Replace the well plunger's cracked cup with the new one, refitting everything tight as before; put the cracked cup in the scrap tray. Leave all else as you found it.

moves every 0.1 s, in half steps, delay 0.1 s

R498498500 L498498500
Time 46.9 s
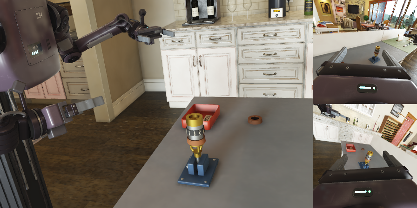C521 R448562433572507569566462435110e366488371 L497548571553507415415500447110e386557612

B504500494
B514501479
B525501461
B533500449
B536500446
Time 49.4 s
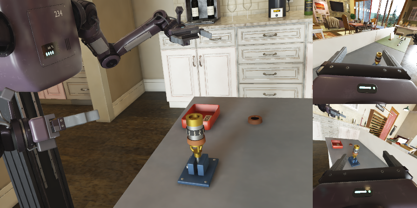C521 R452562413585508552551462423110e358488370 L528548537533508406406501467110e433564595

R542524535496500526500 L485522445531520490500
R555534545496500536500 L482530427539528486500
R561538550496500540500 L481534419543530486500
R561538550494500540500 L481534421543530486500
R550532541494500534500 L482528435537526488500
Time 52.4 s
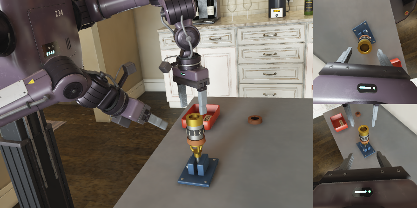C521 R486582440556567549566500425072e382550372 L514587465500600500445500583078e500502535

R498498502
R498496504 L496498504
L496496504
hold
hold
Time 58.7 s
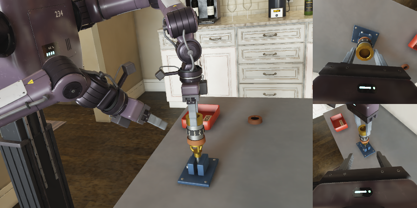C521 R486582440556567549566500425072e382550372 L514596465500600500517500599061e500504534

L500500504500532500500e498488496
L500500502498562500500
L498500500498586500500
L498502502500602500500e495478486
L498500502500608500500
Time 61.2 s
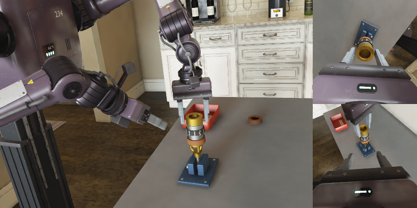C521 R486582440556567549566500425072e382550372 L514597465500600500401500516061e496490529

L500498502498608500500e502506498
L498500502500606500500e498500492
L498500502500606500500
L498498502500596500500
L498498502500578500500
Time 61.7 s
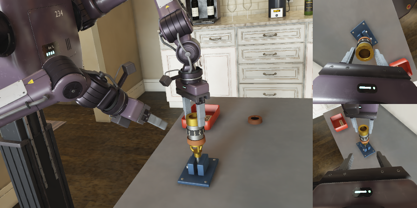C521 R486582440556567549566500425072e382550372 L514597465500600500470500595061e495487527

L498498504500544500500
L498498502500514500500
hold
L500500504500500500478
hold
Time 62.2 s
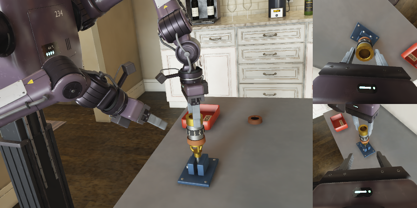C521 R486582440556567549566500425072e382550372 L514597465500600500490500600061e494485526

hold
L498498502
hold
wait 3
L498498504500466500500
L500498504500430500500
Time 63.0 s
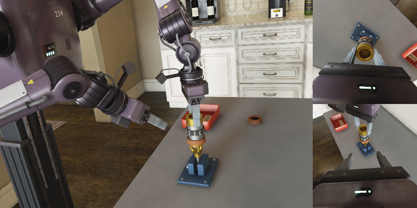C521 R486582440556567549566500425072e382550372 L514597465500600500486500599051e494486526

L500498504500410500500
L500498504500398500500
L500498504500394500500
L500498504500392500500
L500498504500392500500
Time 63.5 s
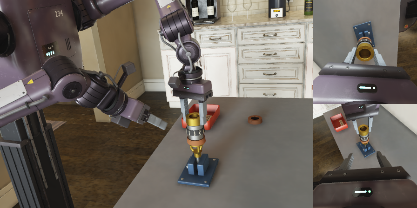C521 R486582440556567549566500425072e382550372 L514597465500600500413500549051e498494531

L500498504500392500500
L500498504500392500500
L500498504500392500500
L502498504500390500500e504522502
L502498504500390500500e500504496
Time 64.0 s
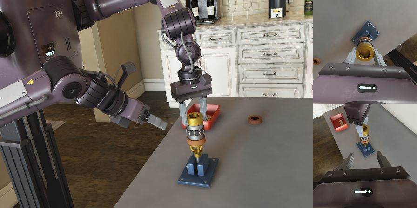C521 R486582440556567549566500425072e382550372 L514597465500600500414500449051e499501533

L502498504500392500500e498496492
L502498504500392500500e498496492
L502498504500392500500
L502498504500392500500e500502498
L502498506500392500500e498496492
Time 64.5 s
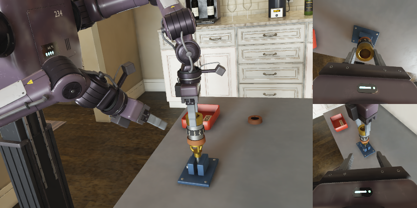C521 R486582440556567549566500425072e382550372 L514597465500600500491500400051e500502533

L502498506500392500500e498496494
L502498506500392500500
L502498506500392500500e500502496
L500498506500392500500e500500496
L500498506500392500500e500500498
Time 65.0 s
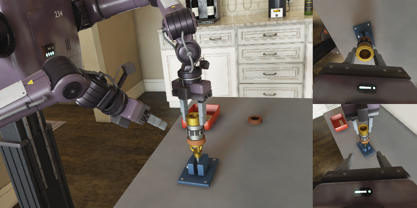C521 R486582440556567549566500425072e383550372 L514597465500600500581500441051e499502533

L500498506500392500500e498494494
L500498506500392500500e498496494
L500498506500392500500e500502498
L500498506500392500500e500504498
L500498506500392500500
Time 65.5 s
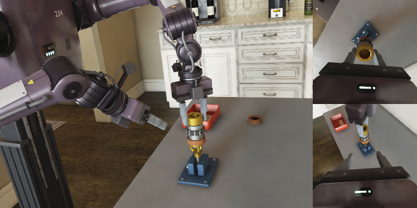C521 R486582440556567549566500425072e382550372 L514597465500600500591500540051e499501533

L500498506500394500500
L500498506500406500500e502520498
L500498504500424500510
L498498504500456500500
L498498504500484500500
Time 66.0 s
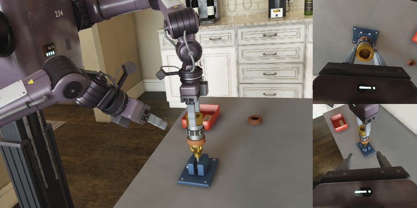C521 R486582440556567549566500425072e382550372 L514597465500600500523500597051e500506534

L498498504500496500500
L498498502
hold
hold
hold
hold
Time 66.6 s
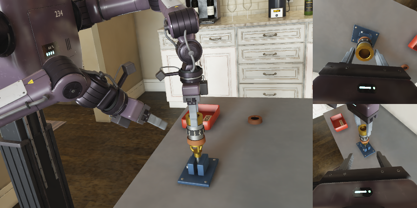C521 R486582440556567549566500425072e382550372 L515597465500600500516500599061e500506534

L498498504500534500500
L498498502500570500500e496472492
L498498502498590500500e493458484
L498498502500600500500
L498498504500606500500
